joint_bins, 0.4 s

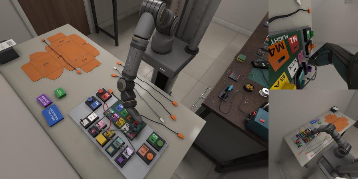R joints -10 49 2 96 -73 -40 -12, 576 228 57, 66 18 -73, -12 98 14, 0, tips 12 33 105, 14 43 106, 6 37 63. Torso joints 577. Base. Camera 747 357 696, -45 -36 -82, -67 74 5

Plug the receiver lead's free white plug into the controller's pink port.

132 138 128 122 125 117 125 0 130 143 121 131 115 121 129 128 126 128 128 128 128
